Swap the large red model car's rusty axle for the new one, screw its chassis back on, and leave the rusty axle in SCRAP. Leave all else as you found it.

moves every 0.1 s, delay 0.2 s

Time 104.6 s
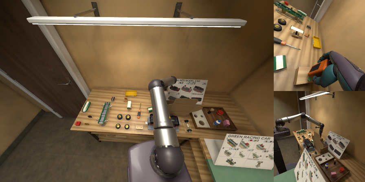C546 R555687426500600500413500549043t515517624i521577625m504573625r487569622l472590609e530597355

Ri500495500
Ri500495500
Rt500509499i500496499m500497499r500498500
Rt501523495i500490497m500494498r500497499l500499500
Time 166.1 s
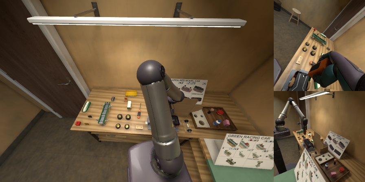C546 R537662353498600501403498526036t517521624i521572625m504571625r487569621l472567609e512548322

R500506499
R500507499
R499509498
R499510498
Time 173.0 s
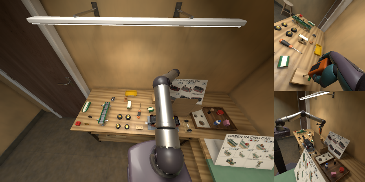C546 R555671425498600502404498527036t517521624i521572625m504571625r487569621l472567609e536589353

R500538499
R500536499
R500523498
R499511499
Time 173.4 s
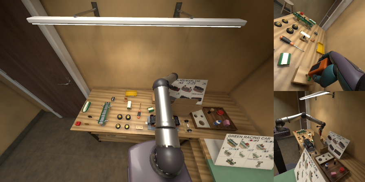C546 R555682425498600502404498527036t517521624i521572625m504571625r487569621l472567609e537595354

hold
hold
hold
R500499498t501526493i499486496m500492497r500497499
Rt500509498i500495499m500497499r500499500
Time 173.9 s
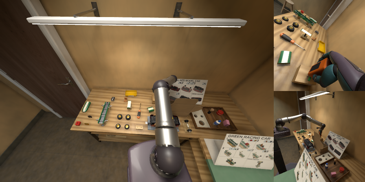C546 R555687425498600502404498527036t517521624i521572625m504571625r487569621l472567609e537599355

Rt500499500i500501500m500501500r500501500l500501500
R500498499t500497500i500503500m500503500r500504500l500504500
Rt500496500i500505500m500505500r500506500l500506500
Rt499485500i500517500m500516500r500518500l500521500
Rt498487500i500513500m500514500r500514500l500518500
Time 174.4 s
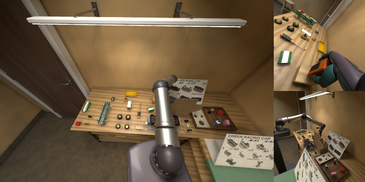C546 R555687425498600502404498527040t517518624i521574625m504573625r487571621l472568609e537599355

Rt498491500i500508500m500510500r500511500l501513499
Rt499498500m500502500l501504499
hold
R500497499
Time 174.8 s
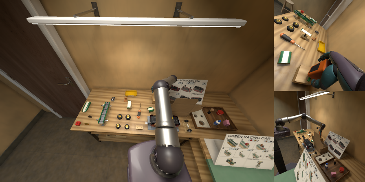C546 R555687425498600502404498527067t516506624i521588625m504587625r487586622l472588609e537599355

R500487499
R500473499t500501500
R500456499
R500447498
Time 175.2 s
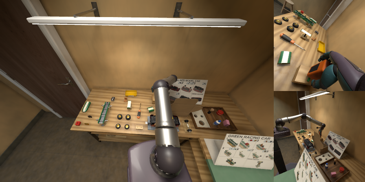C546 R555685425498600502404498527067t515506624i521587626m504587625r487588622l472590609e537599355

R500450498
R500461498
R500477499
hold
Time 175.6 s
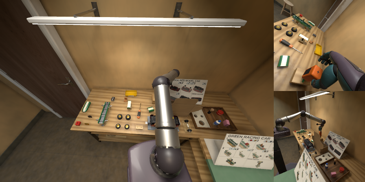C546 R555669425498600502404498527066t515506624i521587626m504587625r487588622l472590609e535590353

R500496499
hold
hold
Rt500499500i500501500m500499500
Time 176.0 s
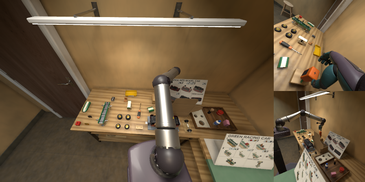C546 R555665425498600502404498527066t515506624i521587626m504587625r487588622l472590609e535587352

Rt499496501i498506501m500488496r500493499l500498501
Rt499489500i496512500m501466479r501472490l503481502
Rt500485499i495515498m502460462r502455466l506458489
Rt501486498i496512497m502470458r503461450l507451464
Rr501480460l504468453
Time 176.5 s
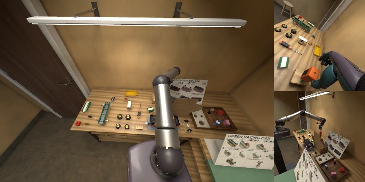C546 R555665425498600502404498527066t515502625i520594626m504573620r487578620l473585610e535587352

Rt500496499r501496480l501491463
Rm500499494l500501485
Rm500501496r501500498l501500496
R500499498t500508501i500492502r500501495l500501497
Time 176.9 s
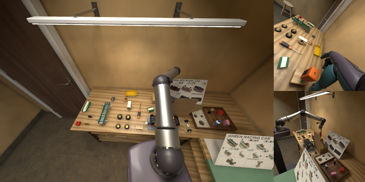C546 R555665425498600502404498527071t515488623i516605623m506543579r490540571l479537566e535587352

R500500490500504500500t500516500i499481496l500501497
R500500479500508500500t500516498
R499500465499514500500t500513492i500485488
R498499455500519500500t500513484i501488486
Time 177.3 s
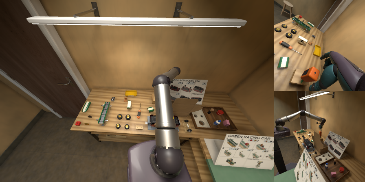C546 R555665425498600502404498528060t515495624i515597625m506544575r490540567l479539560e535586352

R498500448499522500500t501510486i502489489
R498501445499523499500t501512490i501491494
R498501445499523499500t499504499i500498499m500500499l500500499
R497501444499523499500t500502499i500498500
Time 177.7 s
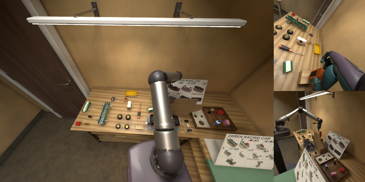C546 R555665412499600502411498546031t516514610i516577609m506544575r490540566l479539560e526574347

R497502444499523500500t500502498i500497499
R498503444499523500500t501509496i502491497m500500498r500500498l501500498
R501505445499523500500t500503499i500499500m500500501r500500501l501500500e486478477
R503508446499523500500t500504499i500496499m500500499r500500499e489482481
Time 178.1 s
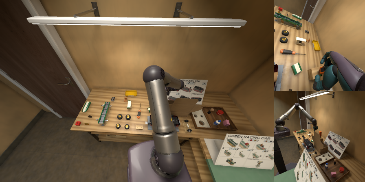C546 R554666396500600502425498566025t516518608i516573608m506544574r490540566l478539559e518562338

R507512447499523500500t500498501i499504502m500500501r500500501e493487486
R509515449499523500500l500500501e498492492
R513521452499523500500e501500500
R514526456499522500500i500502500
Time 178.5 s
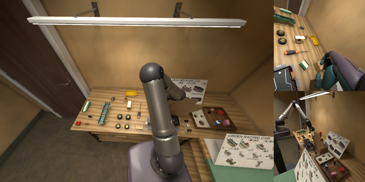C546 R554668376500600501448499585017t516524606i517568607m506544573r490540565l479539559e514555331

R516533462499522500500
R517538467500523500500
R519542473500523500500
R519542478499522500500e509541533
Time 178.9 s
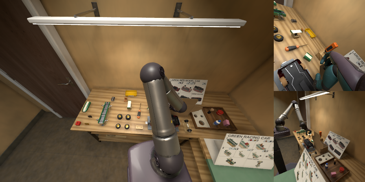C546 R558677361500600501472499596021t516522606i517572608m506544574r490540566l479539560e516557333

R516536484499518500500e507538527
R512528489500514499500
R507517493
R503508496500504500500
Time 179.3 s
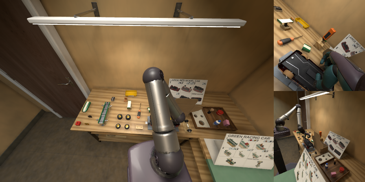C546 R563689354499600500495500600021t516522606i517572608m506544574r490540566l479539560e519569343

R501502499500501500500
hold
hold
R500500499
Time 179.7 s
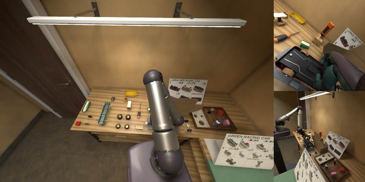C546 R566695352500600500505500600021t516522606i517572608m506544574r490540566l479539560e520574346

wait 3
R501513499
R501527499
R501534499
R501530499
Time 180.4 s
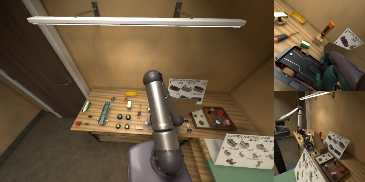C546 R566697352500600500504500600021t516522606i517572608m506544574r490540566l479539560e520575347

R500519499
hold
hold
hold
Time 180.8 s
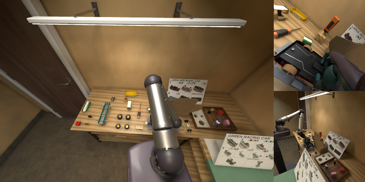C546 R566706352500600500504500600021t516522606i517572607m506544574r490540566l479539560e523585351

Rt501505500i500496501
hold
R500501500
Ri500496501
Ri500496500
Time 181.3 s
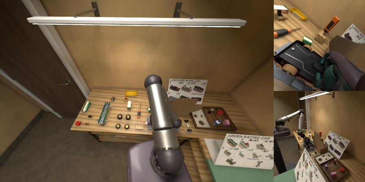C546 R566706352500600500505500600018t517524606i517571607m506544574r490540566l479539560e523586352

Ri500496501
Rt500502501i500496501
Rt500503501i500496501
Rt500504500i500498500
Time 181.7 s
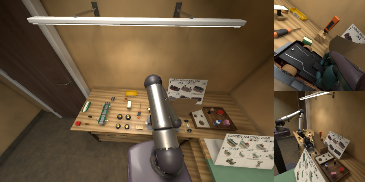C546 R566706352500600500505500600012t517527606i518566607m506544574r490540566l479539560e523586352

Rt500504500i500501500
Rt500501499i500497499
Rt501506497i502492497m500500498r500500498l500500498
Rt501510495i502487494m500500497r500500497
Rt501512495i502487494m500500497l501500497
Rt501513494i502486494m500500497r500500497l501501497
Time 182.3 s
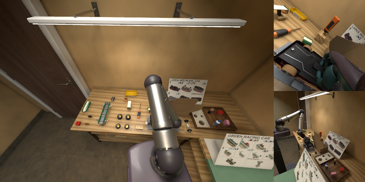C546 R566706352500600500505500600008t517530606i518563607m506544573r490540565l479539559e523586352

Rm500500497r500500497
Rm500500497l500500498
Rm500500497r500500497l500500498
hold
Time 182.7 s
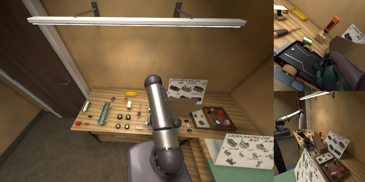C546 R566706352500600500504500600008t517530606i518563607m506544569r490540561l479540555e523586352

Rm500500497r500501497l500501498
hold
Rm500500497r500501498l500501498
hold
hold
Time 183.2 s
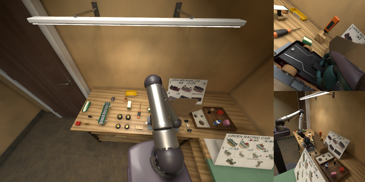C546 R566706352500600500504500600008t517530606i518563607m506544564r490541558l478541553e523586352

R501497498m500501499r500501499l500501499
R501494498
R501491498
R500489498r499501499e495491496
hold
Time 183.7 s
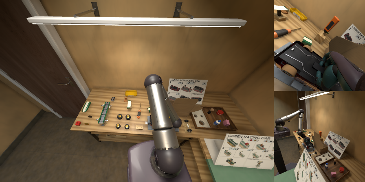C546 R566705352500600500504500600009t517530606i518563608m506545563r490542556l478542551e523585351

R500495499
hold
hold
hold
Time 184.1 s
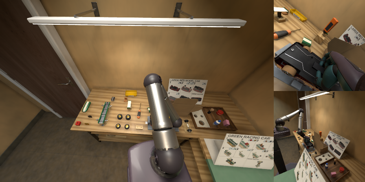C546 R566703352500600500504500600009t517530606i518563608m506545563r490543556l478542551e522583351

R500489499
R499479499500501500500
R492470498500503500500
R483466498500507500500
R465467498500511500500e459455462
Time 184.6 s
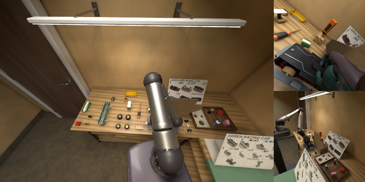C546 R566699352500600500505500600009t517530606i518563608m506545563r490543556l478542551e521580349

R449469499500513500500e444454450
R437474501500515500500
R432478501500515500500
R431488496500516500500
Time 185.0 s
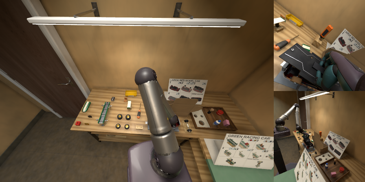C546 R553689352500600500517500599009t517530606i518563608m506545563r490543556l478542551e510565338

R431498489500516500500
R435511479500516500500e426513434
R439521471500515500500e425528433
R445530466500515500500e429540432
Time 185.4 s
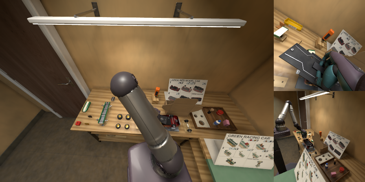C546 R531685351500600500535500594009t517530606i518563608m506545563r490543556l478542551e488556316

R450535464500515500500e437547428
R457541465500515501500
R464545469500515501500
R480548483500514500500
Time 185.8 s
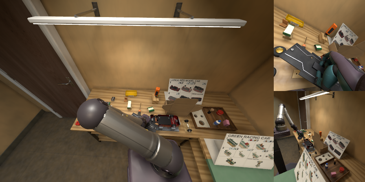C546 R512695341500600500551500586009t518530607i518563608m506545563r490543556l478542551e464567294

R495548499500513500500
R509546512500512500500
R515543518500511500500
R513538514
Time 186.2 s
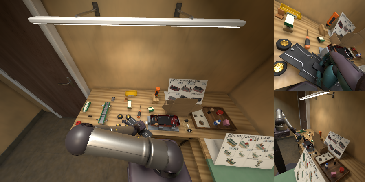C546 R505711336500600500564499577009t518530607i518563608m506545563r490543556l478542551e451586281

R508531508500504500500
R504519502
R502509500
hold
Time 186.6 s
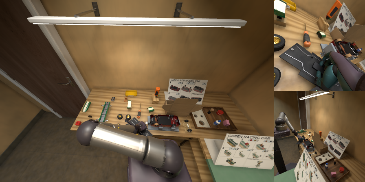C546 R509724340500600500571500571009t518530607i518563608m506545563r490543556l478542551e449600290

hold
hold
hold
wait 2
R501500500
